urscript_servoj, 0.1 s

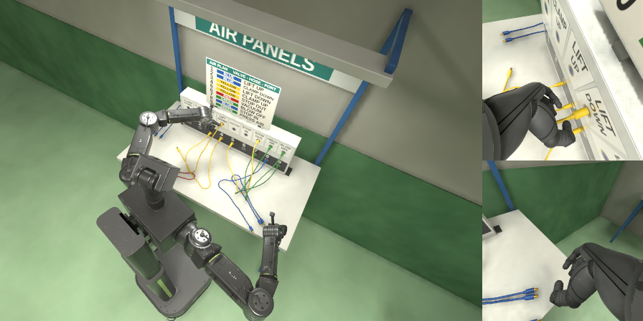R joints 68 97 -79 128 61 -52 105, 440 -366 987, 24 52 -82, 65 -72 -26, 14, tips 14 21 90, 14 58 91, 5 37 62, -9 34 56, -18 33 50. L joints 97 46 -102 76 80 -66 158, 678 284 1022, 64 -46 -62, 17 -70 69, 15, tips 14 -20 91, 14 -59 91, 5 -36 61, -8 -34 55, -18 -33 50. Torso joints 739. Base. Camera -120 -470 2212, 49 33 -81, 67 -74 10
servoj([1.1801, 1.6905, -1.3743, 2.2317, 1.0622, -0.8997, 1.8269]) # right
rq_move(211) # right
set_thumb([0.014, 0.021, 0.090]) # right
set_index([0.014, 0.058, 0.091]) # right
set_middle([0.005, 0.037, 0.062]) # right
set_ring([-0.009, 0.034, 0.056]) # right
set_little([-0.018, 0.033, 0.050]) # right
servoj([1.6872, 0.7990, -1.7720, 1.3340, 1.3986, -1.1457, 2.7622]) # left
rq_move(208) # left
set_thumb([0.014, -0.020, 0.091]) # left
set_index([0.014, -0.059, 0.091]) # left
set_middle([0.005, -0.036, 0.061]) # left
set_ring([-0.008, -0.034, 0.055]) # left
set_little([-0.018, -0.033, 0.050]) # left
set_torso([0.739])
set_base([0.000, 0.000, 0.0000])

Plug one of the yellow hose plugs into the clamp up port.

servoj([1.1495, 1.6664, -1.4079, 2.2208, 0.9585, -0.8655, 1.8972]) # right
set_thumb([0.014, 0.020, 0.091]) # right
set_index([0.014, 0.058, 0.092]) # right
set_ring([-0.009, 0.034, 0.055]) # right
servoj([1.7273, 0.9469, -1.7768, 1.5990, 1.3538, -1.1864, 2.8519]) # left
rq_move(211) # left
set_index([0.014, -0.059, 0.092]) # left
set_middle([0.005, -0.037, 0.062]) # left
set_ring([-0.008, -0.034, 0.056]) # left
set_base([0.000, 0.000, -0.0001])
